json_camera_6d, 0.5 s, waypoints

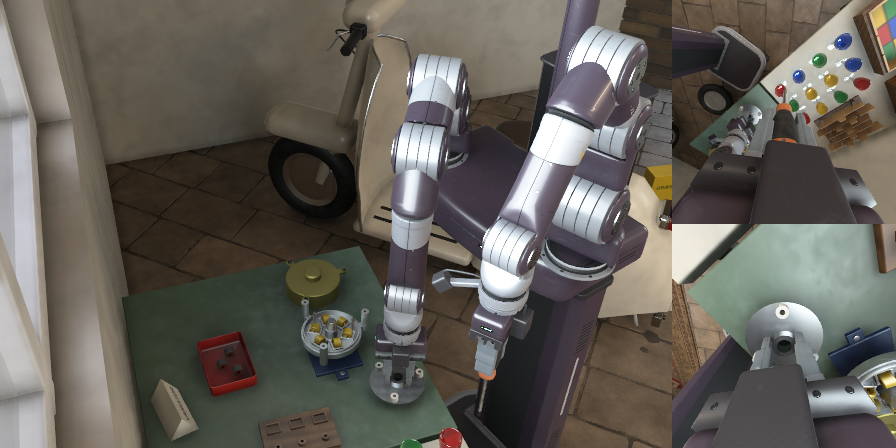R 122 299 1540, 0 77 63, -100 -5 5, 31. L 235 203 1190, 0 77 63, -51 54 -66, 30. Base. Camera 1246, 0 -77 -63
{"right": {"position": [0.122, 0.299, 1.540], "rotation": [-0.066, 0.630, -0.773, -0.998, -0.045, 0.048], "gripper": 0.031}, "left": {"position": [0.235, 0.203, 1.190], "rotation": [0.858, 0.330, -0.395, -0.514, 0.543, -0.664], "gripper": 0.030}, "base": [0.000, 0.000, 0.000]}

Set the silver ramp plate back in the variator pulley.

{"right": {"position": [0.095, 0.212, 1.494], "rotation": [-0.067, 0.633, -0.772, -0.998, -0.045, 0.049], "gripper": 0.021}, "left": {"position": [0.235, 0.202, 1.190], "rotation": [0.857, 0.331, -0.396, -0.516, 0.540, -0.665], "gripper": 0.020}, "base": [0.000, 0.000, 0.000]}
